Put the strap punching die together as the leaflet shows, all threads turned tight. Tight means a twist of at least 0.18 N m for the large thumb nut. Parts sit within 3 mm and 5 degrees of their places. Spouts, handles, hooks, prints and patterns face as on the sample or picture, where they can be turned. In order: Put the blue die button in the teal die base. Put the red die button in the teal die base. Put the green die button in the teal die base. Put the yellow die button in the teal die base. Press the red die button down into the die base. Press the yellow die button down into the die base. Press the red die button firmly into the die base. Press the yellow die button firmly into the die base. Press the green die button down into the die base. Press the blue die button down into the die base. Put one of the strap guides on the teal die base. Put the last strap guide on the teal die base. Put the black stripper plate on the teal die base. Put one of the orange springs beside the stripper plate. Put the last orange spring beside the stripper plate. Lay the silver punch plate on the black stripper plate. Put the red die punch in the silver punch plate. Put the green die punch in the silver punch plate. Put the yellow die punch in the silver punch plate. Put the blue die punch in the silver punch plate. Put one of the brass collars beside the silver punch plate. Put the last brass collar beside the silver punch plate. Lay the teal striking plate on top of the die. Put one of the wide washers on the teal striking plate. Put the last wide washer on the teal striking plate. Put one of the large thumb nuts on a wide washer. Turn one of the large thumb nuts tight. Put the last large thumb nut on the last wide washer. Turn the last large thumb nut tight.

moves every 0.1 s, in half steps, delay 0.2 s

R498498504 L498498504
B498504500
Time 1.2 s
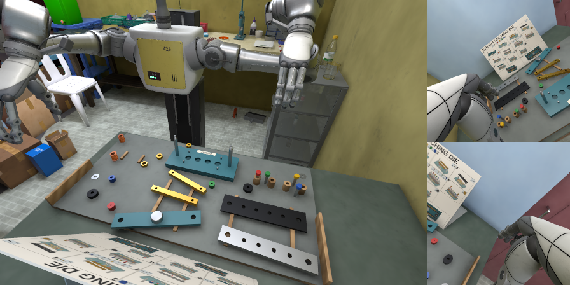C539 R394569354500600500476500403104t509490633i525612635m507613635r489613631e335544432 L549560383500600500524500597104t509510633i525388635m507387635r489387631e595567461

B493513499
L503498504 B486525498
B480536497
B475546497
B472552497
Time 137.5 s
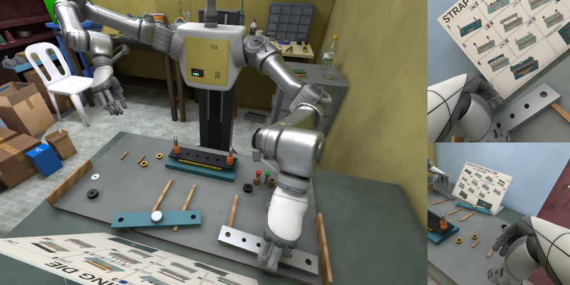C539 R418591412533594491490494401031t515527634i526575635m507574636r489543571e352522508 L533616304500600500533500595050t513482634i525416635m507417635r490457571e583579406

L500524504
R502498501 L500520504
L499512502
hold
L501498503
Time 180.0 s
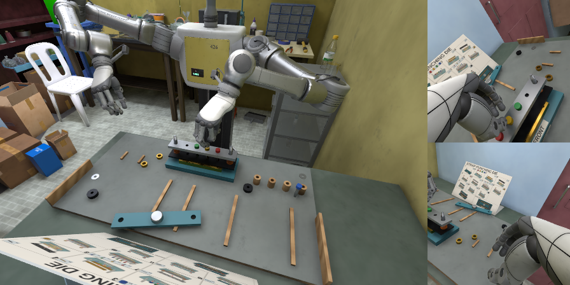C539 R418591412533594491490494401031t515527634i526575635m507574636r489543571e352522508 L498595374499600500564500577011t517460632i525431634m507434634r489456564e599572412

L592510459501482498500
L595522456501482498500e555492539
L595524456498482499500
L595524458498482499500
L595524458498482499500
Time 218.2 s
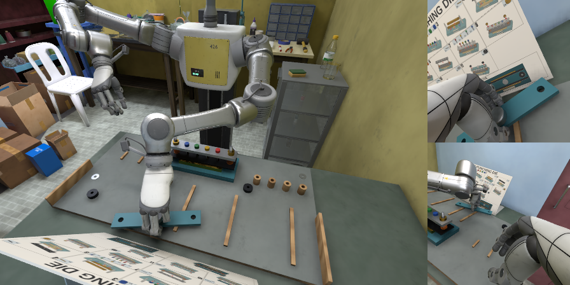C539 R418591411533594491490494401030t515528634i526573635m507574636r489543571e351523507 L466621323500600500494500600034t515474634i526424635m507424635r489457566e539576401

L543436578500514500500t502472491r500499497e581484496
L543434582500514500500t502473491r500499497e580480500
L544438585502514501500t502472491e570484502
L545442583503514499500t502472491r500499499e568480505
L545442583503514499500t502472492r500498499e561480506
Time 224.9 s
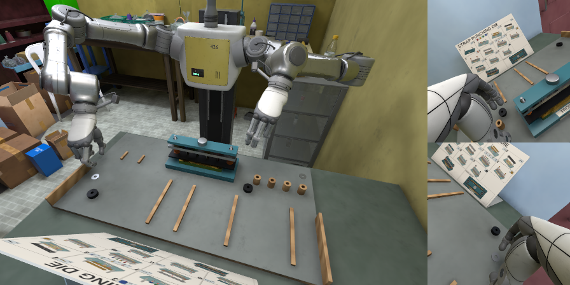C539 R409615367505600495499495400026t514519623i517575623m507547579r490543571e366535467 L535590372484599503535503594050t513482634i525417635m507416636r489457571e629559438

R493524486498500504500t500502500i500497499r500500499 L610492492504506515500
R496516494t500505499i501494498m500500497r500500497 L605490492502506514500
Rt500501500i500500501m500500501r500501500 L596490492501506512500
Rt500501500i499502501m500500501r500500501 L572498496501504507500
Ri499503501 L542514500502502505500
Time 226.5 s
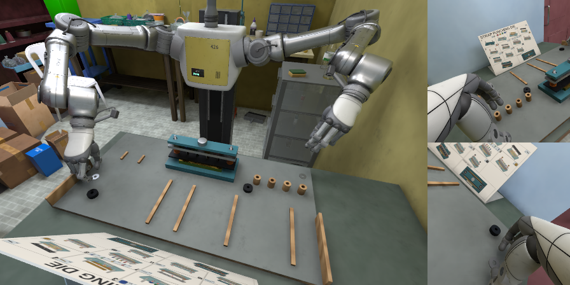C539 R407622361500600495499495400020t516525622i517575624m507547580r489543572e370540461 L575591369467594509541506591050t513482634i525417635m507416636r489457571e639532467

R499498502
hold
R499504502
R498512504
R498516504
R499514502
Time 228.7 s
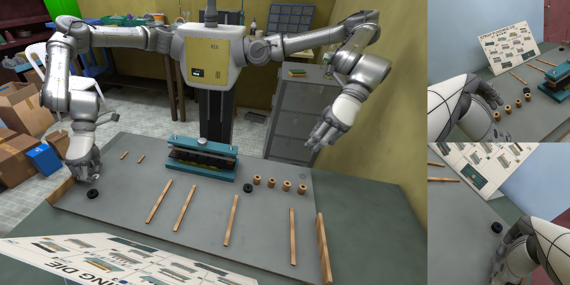C539 R407625360501600495499495400007t517533622i519565624m507547580r489543571e370541460 L575590369467594509541506591050t513482634i525417635m507416636r489457571e639532467

R501488503t501509498i501491496m500500497r500500497
R499482502t500506499i500494498m500500497r500500497
R501480503t501504499i500496499m500500497r500500497
R517478510500502500500m500500497r500501497e511478494
R539476516500504500500
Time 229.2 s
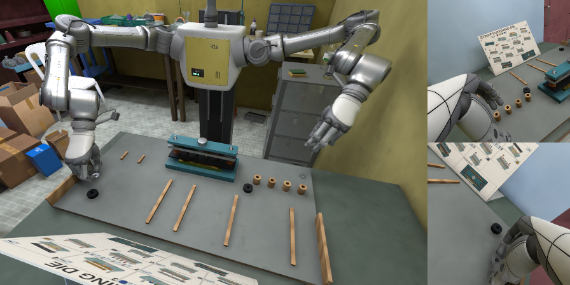C539 R407623360500600495499495400007t517533623i519565624m507547575r489543566e370540461 L575590369467594509541506591050t513482634i525417635m507416636r489457571e639532467

R565468521500506500500r500502499
R584462528502510501500r500501500
R593458532502510501500t501505498
R593456532500512500500i501495497m500501499
R593458532500512500500t501506498i501494497m500501498r500500499
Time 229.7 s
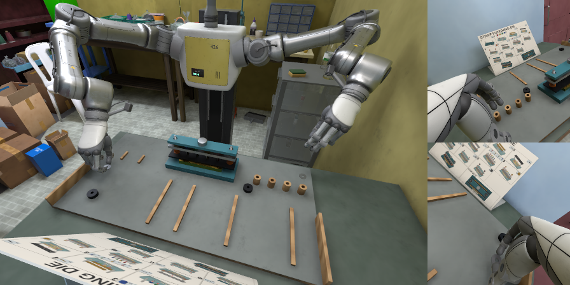C539 R419616365500600495494495400007t517533623i519565624m507547572r489545564e375531459 L575590369467594509541506591050t513482634i525417635m507416636r489457571e639532467

R593458532500510500500t501507498i501493497m500501498r500501498
R595458533500510500500i501492497m500501497
R593456532502510501500t501508497i502491496r500501498
R593456532502510501500t501508498e568460477
R591458531500510500500
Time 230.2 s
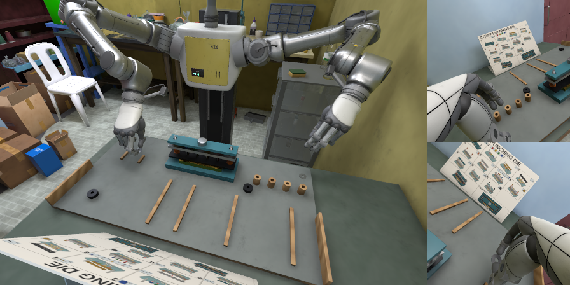C539 R445605373500600494484494401008t517533622i518565624m507548570r489546562e388519454 L575590369467594509541506591050t513482634i525417635m507416636r489457571e639532467

R583462530500510500500t501508498i501491496r500500499
R570470526501508498500
R545490517501506498500
R522506510
R506510505i501493497
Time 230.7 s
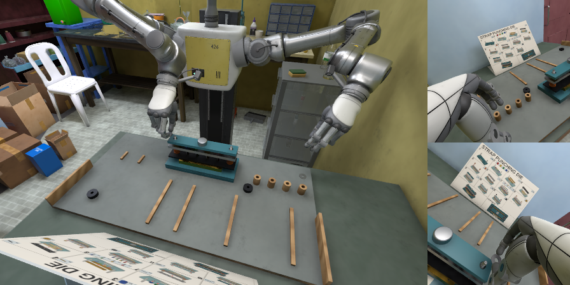C539 R468595381499600494475494403008t517533623i519565624m507549568r489546560e405510449 L575590369467594509541506591050t513482634i525417635m507416636r489457571e639532467

Rt501505498i501495498
Rt501504498i501496498m500499501r500500502
Rm500499503r500499503
hold
R499500502r500499502
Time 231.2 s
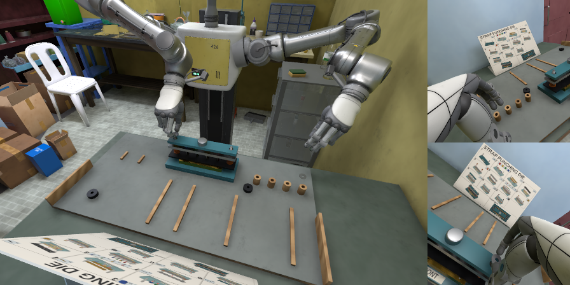C539 R471596382499600495474495404008t517533622i519565624m507549568r489546561e407510448 L575590369467594509541506591050t513482634i525417635m507416636r489457571e639532467

R497502501
R496504503
R498504504
R498504504
R499504502
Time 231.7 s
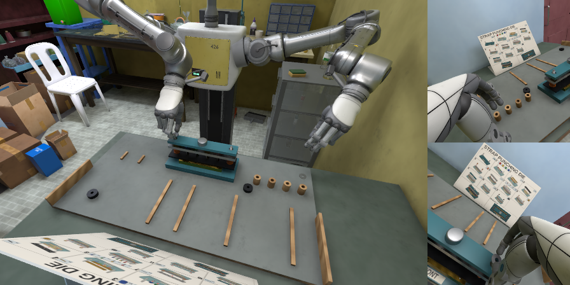C539 R470597382499600495474495404008t517533622i519565624m507548571r489545564e407511448 L575590369467594509541506591050t513482634i525417635m507416636r489457571e639532467

R499504502
R498506504
R498508504t500503500m500500501
R498508504t500503500
R498508504t500504500i500494498
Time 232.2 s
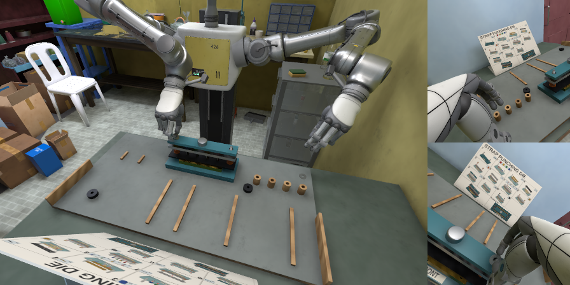C539 R471598382499600495474495404007t517534621i519565624m507548571r489545564e408512447 L575590369467594509541506591050t513482634i525417635m507416636r489457571e639532467

R499506502t500504499m500500499r500501499
Rt500504499i501496499m500500497r500501498
Rt500504499i501496498r500501497
Rt500504499i501495498m500501498
Rt499502500i500497499m500501499
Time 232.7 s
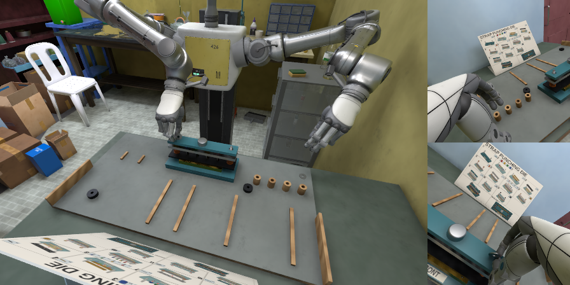C539 R471600381499600495474495404000t518537621i519560622m507548571r489546563e408512446 L575591369467594509541506591050t513482634i525417635m507416636r489457571e639532467

Ri500498500
Rm500500501r500500501
R498498504500506500500t500501500i501497499
R498498504500514500500t499500500i500498499
R501498503500520500500m500499502r500499502
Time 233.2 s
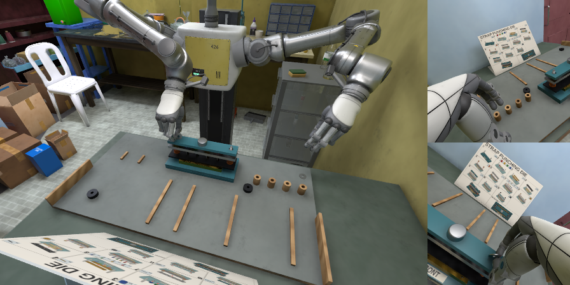C539 R471600381499600495474495404000t518539621i519560623m507549569r489546561e408512446 L575590369467594509541506591050t513482634i525417635m507416636r489457571e639532467

R501498503500522500500
R500498504500522500500t500501500m500499502
R500498504498520499500i501497500
R500498504500516500500t500502499i501496499
R501498503500512500500t500503499m500501499r500500499
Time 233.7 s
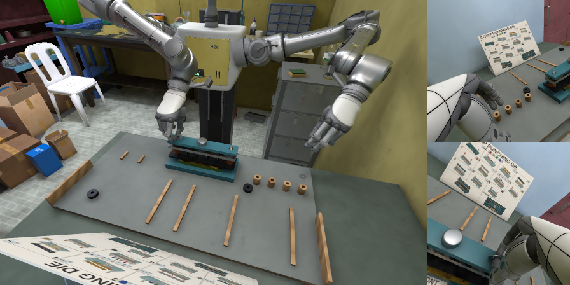C539 R471600381499600495458495409000t518539621i519560623m507547571r489545563e413512445 L575590369467594509541506591050t513482634i525417635m507416636r489457571e639532467

Rt500503499i500496498m500501498r500501498
Rt500503499i501495498
Rt499500500i500498499m500501498r500501498
Rt499501500i500498499m500500499r500500499
Rt499500500
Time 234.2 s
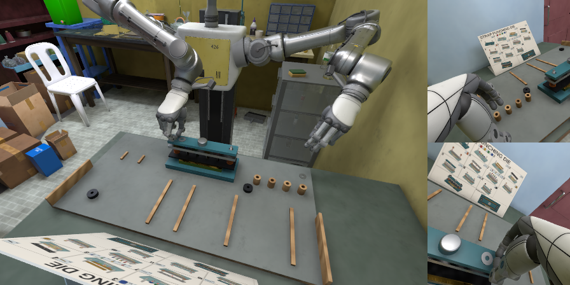C539 R471600381499600495450495414000t518541621i520557622m507548570r489546562e416512444 L575590369467594509541506591050t513482634i525417635m507416636r489457571e639532467

Rt499501500
Ri500498499
Rt499498500i500501500m500500502r500499502
Rt499492501i499509501r500499506
Rt498487501i498515501m500500506r500498509
Rt498488501i498516501m500499505r500498508
Ri499509501m500500507r500499505
Rm500500506
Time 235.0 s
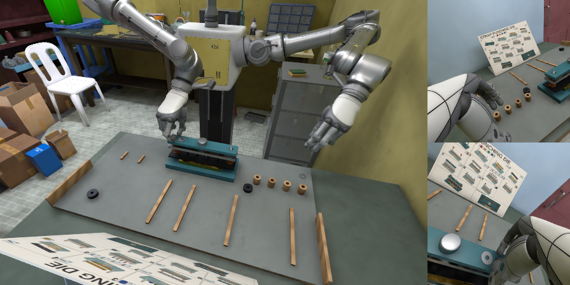C539 R471600382498600495450495413009t517533622i518568623m507548573r489544568e416512444 L575590369467594509541506591050t513482634i525417635m507416636r489457571e639532467

Rm500500505
R498498504
R498496504
hold
R499494502
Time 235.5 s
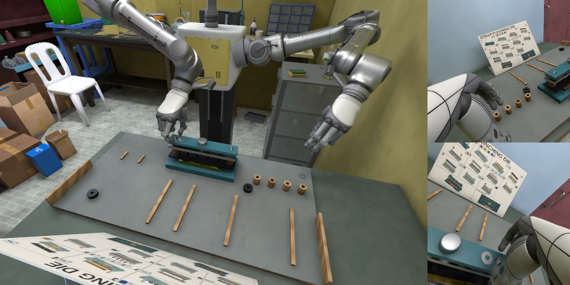C539 R471600382498600495450495413017t516527622i518574624m507547580r489544571e416512444 L575590369467594509541506591050t513482634i525417635m507416636r489457571e639532467

hold
R504496502499500502500
R508498502501502503500
R516498499
R521498499
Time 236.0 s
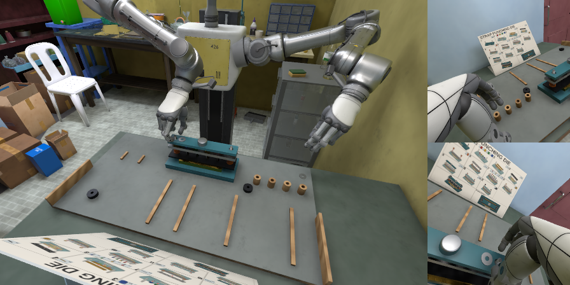C539 R472599381498600495450494414017t516527622i518574624m507547580r489544571e416512444 L575590369467594509541506591050t513482634i525417635m507416636r489457571e639532467

R518498500
R511498501
R504498500
hold
hold
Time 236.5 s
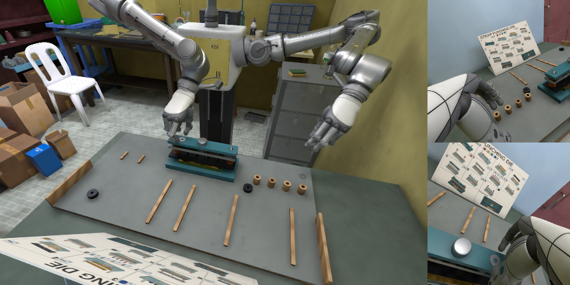C539 R476599381497600496449495414017t516527622i518574624m507547580r489544571e420512443 L575590369467594509541506591050t513482634i525417635m507416636r489457571e639532467

R498502504t500501500i500498500
R498504504
R498504504t500504499i500496498m500500499r500500499
R498504504t500501500i500499500m499500500r500500501
R498504504t500501500i500498500r500500501
Rt500503499i501496499m500500499r500500499
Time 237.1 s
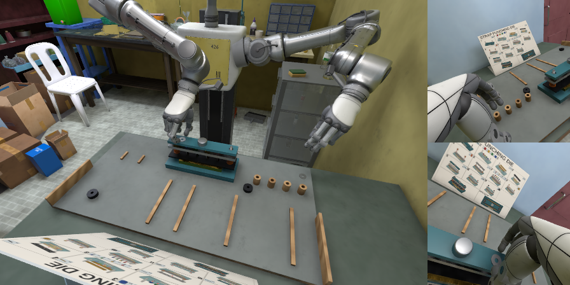C539 R476600380497600496449495414015t516529622i518572624m507547580r489544571e421513442 L575590369467594509541506591050t513482634i525417635m507416636r489457571e639532467

R499500502t500500501i500499500m501500500r500500499
Rt500500501i500501500r500499500
Rm500500501r500500501
hold
Rt500501500i500498500
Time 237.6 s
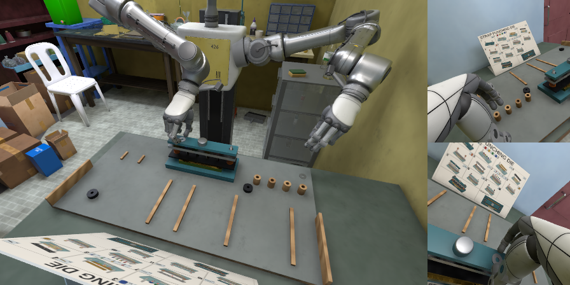C539 R476601380497600496450495414011t517531621i518569623m507547579r489544570e421513442 L575590369467594509541506591050t513482634i525417635m507416636r489457571e639532467

Rt501504500i500495500
hold
Rt500504500i500495500
Rt501504500i501495500
Rt500501500i500498500
Rt500502500i500497499r500500499
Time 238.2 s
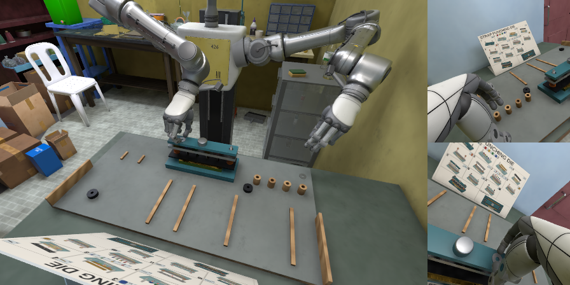C539 R476601380497600496450495414006t517535622i518567624m507547580r489544571e421513442 L575590369467594509541506591050t513482634i525417635m507416636r489457571e639532467

Rt500505498i501495497m500500497r500500497
Rt500507497i501492496
R498494504t500507498m500500496r500500497
R498488504t500507498i501493497m500500497r500500497
R496482503t501505499i501496498m500500497r500500497
